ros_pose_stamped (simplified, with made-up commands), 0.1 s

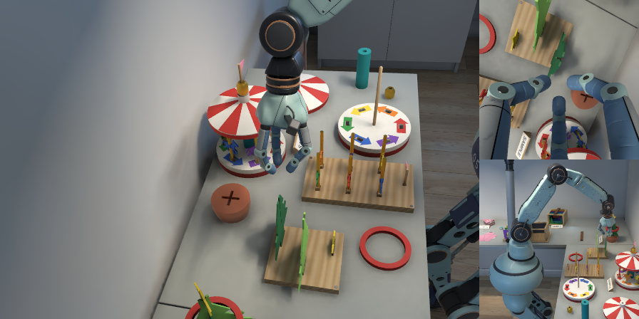R 531 41 214, 13 29 -95, 89 -45 -1, 24, tips 0 -20 147, 17 10 146, -17 10 146. Base. Camera 591 633 832, 2 -71 -71, -99 10 -12
pose: {position: {x: 0.5307, y: 0.0412, z: 0.2136}, orientation: {x: -0.841, y: -0.516, z: -0.135, w: 0.091}}
gripper: {position: 0.0237}
thumb: {thumb_x: 0.0000, thumb_y: -0.0201, thumb_z: 0.1465}
index: {index_x: 0.0172, index_y: 0.0097, index_z: 0.1463}
middle: {middle_x: -0.0171, middle_y: 0.0097, middle_z: 0.1463}
base: {forward: 0.0000, left: 0.0000, turn_left: 0.000}

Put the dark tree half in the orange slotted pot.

pose: {position: {x: 0.5373, y: 0.0485, z: 0.1996}, orientation: {x: -0.815, y: -0.556, z: -0.130, w: 0.097}}
gripper: {position: 0.0244}
thumb: {thumb_x: 0.0000, thumb_y: -0.0206, thumb_z: 0.1469}
index: {index_x: 0.0175, index_y: 0.0104, index_z: 0.1471}
middle: {middle_x: -0.0175, middle_y: 0.0104, middle_z: 0.1471}
